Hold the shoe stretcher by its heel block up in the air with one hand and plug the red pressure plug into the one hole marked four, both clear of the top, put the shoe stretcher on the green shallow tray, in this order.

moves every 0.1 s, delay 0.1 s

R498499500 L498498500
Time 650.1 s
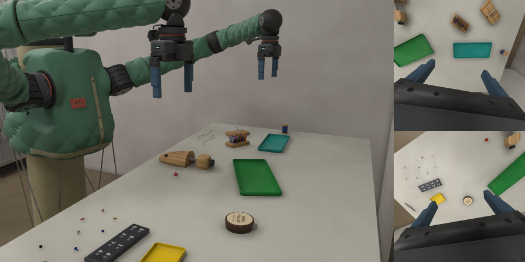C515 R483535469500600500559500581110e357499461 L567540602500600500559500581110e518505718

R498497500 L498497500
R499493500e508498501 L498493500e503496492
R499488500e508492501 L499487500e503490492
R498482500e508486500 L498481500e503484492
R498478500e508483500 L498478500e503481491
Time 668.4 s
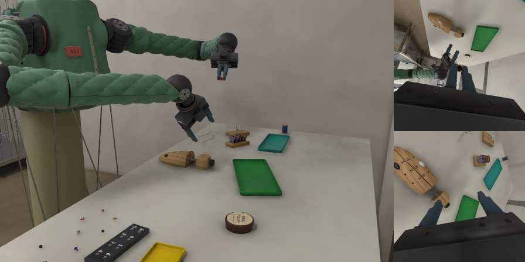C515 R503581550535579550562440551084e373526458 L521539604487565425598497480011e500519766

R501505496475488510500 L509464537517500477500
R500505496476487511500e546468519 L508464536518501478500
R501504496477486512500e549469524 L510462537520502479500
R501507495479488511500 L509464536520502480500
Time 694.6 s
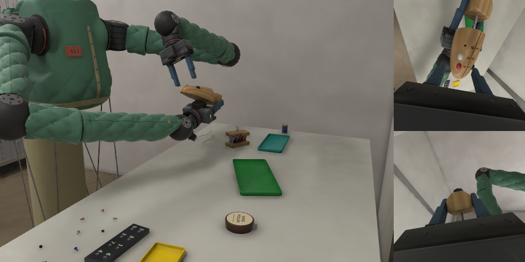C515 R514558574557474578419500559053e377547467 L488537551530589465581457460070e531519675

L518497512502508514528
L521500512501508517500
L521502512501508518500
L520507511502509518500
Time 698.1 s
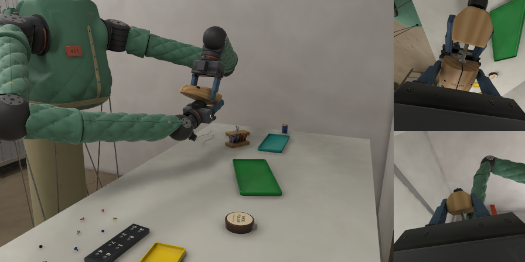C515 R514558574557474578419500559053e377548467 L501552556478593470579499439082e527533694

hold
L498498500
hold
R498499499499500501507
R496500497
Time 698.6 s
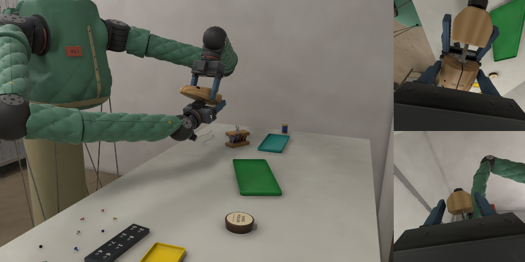C515 R514558574557473578419500559069e377548467 L501553556478593470579499439082e527533694

R492501491500500500500 L499495501
R487504484 L500490502e502495498
R480506478 L502484503
R474506472 L505480505501499500500
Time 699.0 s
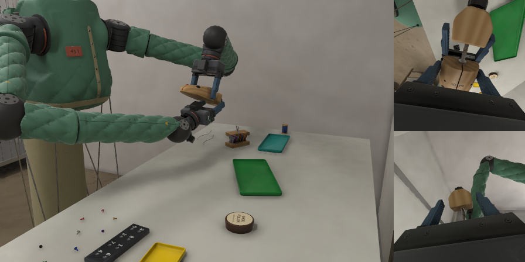C515 R512559571557474578419500559076e373547465 L501552557478593470579499439082e527531695

R465506468e469487485 L510484502502497499500
R457505465 L515496495504494499500
R453502465 L519514487506491499500
R451503465 L524528480508488499500
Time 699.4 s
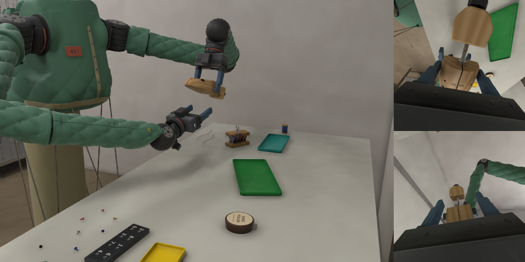C515 R498562557557474578419500559076e358542458 L505547557480594472582500442082e528528694

R460501472 L526536476508487498500
R473500481 L527538476509487497500
R485499491 L527539476509486497500
R493499498 L528538476508486497500
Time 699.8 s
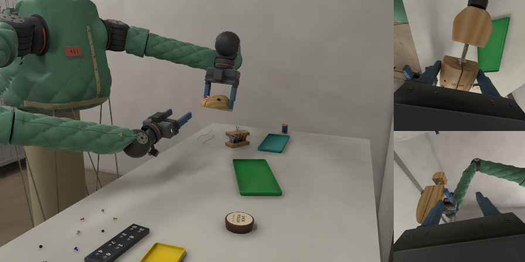C515 R483563546557474578419500559076e340538453 L515559549485597479590504456082e528531683

L528539477508485497500
L528538477507485496500e495509461
L527537477507486495500e494508460
L526537477507487495500e492509458
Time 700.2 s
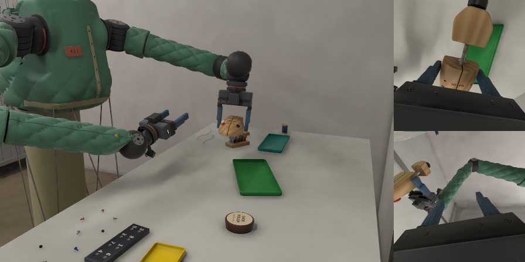C515 R480564544557473578419500559076e338538453 L527576539492599490597506476082e527535669

R499498501 L525536479506488496500e491509459
L523535481504490497500e490510463
L520532486503494498500e490511468
L516528491501497498500e491511475
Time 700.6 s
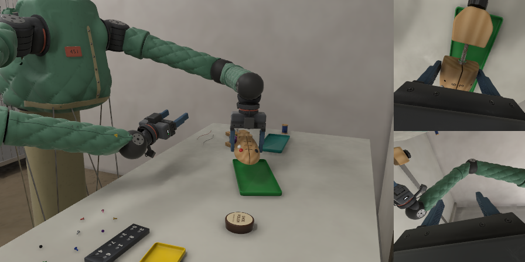C515 R480564544557473578419500559076e338538453 L539595528499600499600501497082e524538655

L512521494
R500498502 L507512497
L503506499
hold
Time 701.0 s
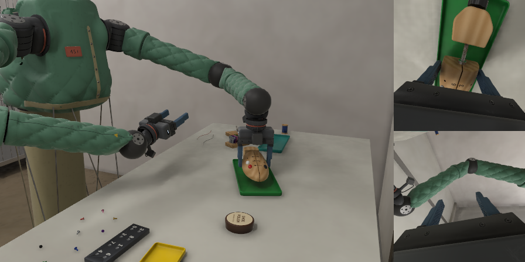C515 R480564544557473578419500559076e338538453 L545605524500600501600500499082e522541649

hold
hold
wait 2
R501499503 L501498502
hold
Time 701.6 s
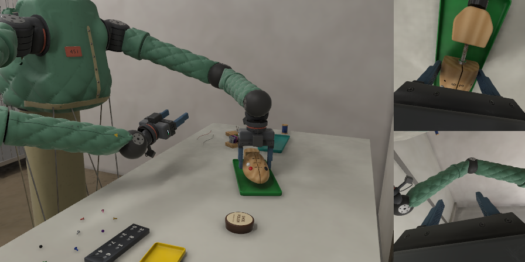C515 R480564544557473578419500559076e338538453 L545606524500600500600500499082e521541649

hold
hold
L499498502
L499500502
L500502501
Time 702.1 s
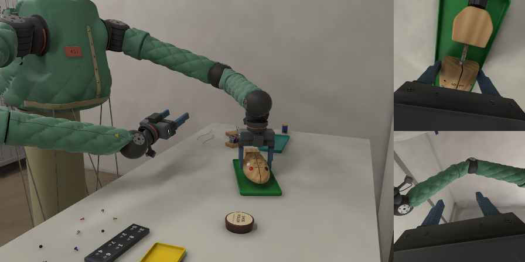C515 R480564544557473578419500559076e339538453 L545606524500600500600500499082e521541649

L500503501
L500503501
L500503502
L499502502
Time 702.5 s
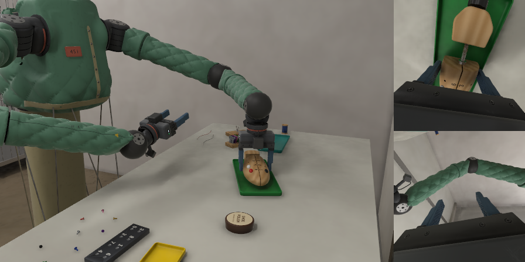C515 R480564544557473578419500559076e339538453 L545608524500600500600500499082e521542649

L499502502
L500502501
L500503501
L500502501
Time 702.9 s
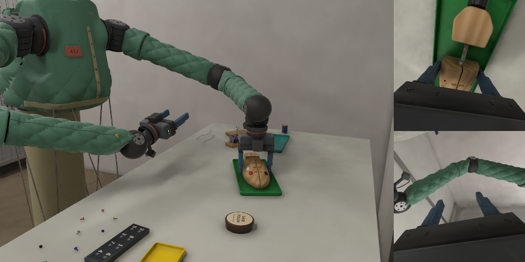C515 R480564544557473578419500559076e339538453 L545610524500600500600500499082e521543649

L500501501
L500500501
L499500501
L499497502
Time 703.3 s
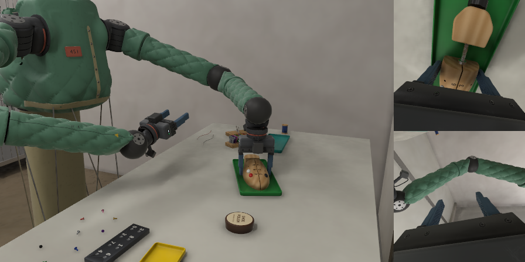C515 R480564544557473578419500559076e339538453 L545612524500600500600500499082e520544649

hold
L500497501
hold
hold
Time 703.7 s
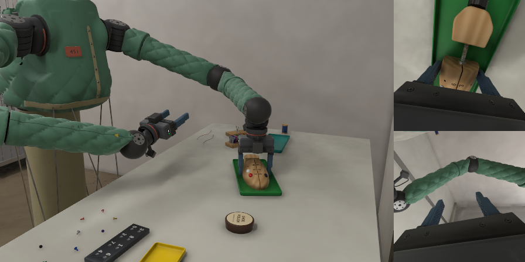C515 R480564544557473578419500559076e339538453 L545612525500600500600500499082e520544649

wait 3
L500498501500500500510
L500499501500500500504
L500498501500500500512
L500497502
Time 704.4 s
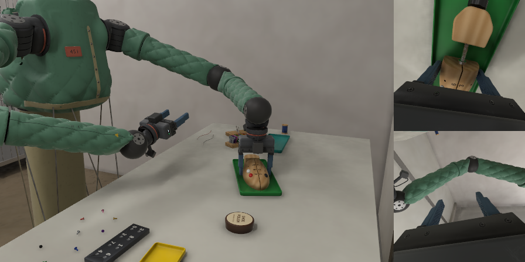C515 R480564544557473578419500559076e339538453 L545612524500600500600500499083e520544649

L499495502
L499489501
L500481501
L498473502
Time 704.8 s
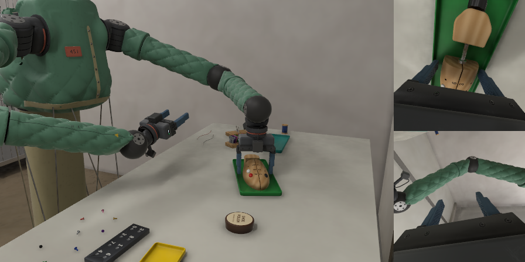C515 R480564544557473578419500559076e339538453 L545610524500600500600500499094e521543649

L495468504
L489465507
L482465512
L477467514e505490509
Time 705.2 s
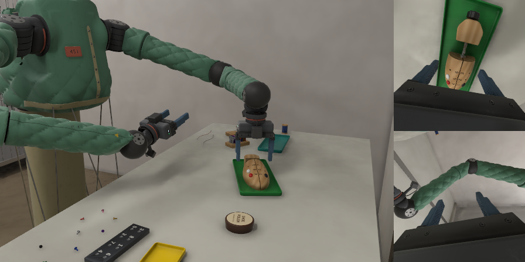C515 R480564544557473578419500559076e339538453 L543598526500600500600500499094e523539651

L477471515
L480478513
L486485510
L493491505
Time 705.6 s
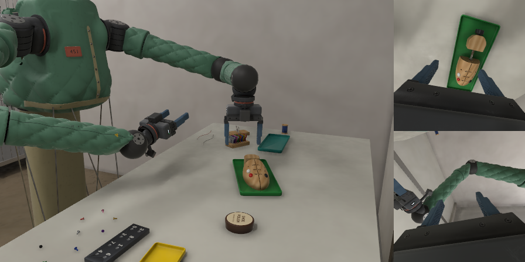C515 R480564544557473578419500559076e339538453 L535587530501600500600499499094e525535658

L497496502
hold
hold
hold
